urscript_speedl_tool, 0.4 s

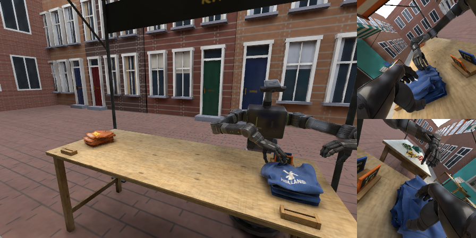R 552 443 860, 21 97 -15, 79 -26 -55, 67, tips 15 6 125, 21 88 126, 4 88 125, -12 89 121, -27 87 110. L 763 371 752, -41 90 15, 85 43 -30, 59, tips 15 -10 124, 21 -84 125, 4 -84 125, -12 -85 122, -28 -87 110. Base. Camera 545, 0 22 98, 100 0 0

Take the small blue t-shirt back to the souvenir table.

speedl(in_tool([-0.001, -0.003, 0.024, 0.00, 0.00, 0.00]), a=5) # right
rq_move(76) # right
set_thumb([0.000, 0.000, 0.000]) # right
set_index([0.000, 0.000, 0.000]) # right
set_middle([0.000, 0.000, 0.000]) # right
set_ring([0.000, 0.000, 0.000]) # right
set_little([0.000, 0.000, 0.000]) # right
speedl(in_tool([0.000, 0.000, 0.000, 0.00, 0.00, 0.00]), a=5) # left
rq_move(96) # left
set_thumb([0.000, 0.000, 0.000]) # left
set_index([0.000, 0.000, 0.000]) # left
set_middle([0.000, 0.000, 0.000]) # left
set_ring([0.000, 0.000, 0.000]) # left
set_little([0.000, 0.000, 0.000]) # left
set_base([0.000, 0.000, 0.000])
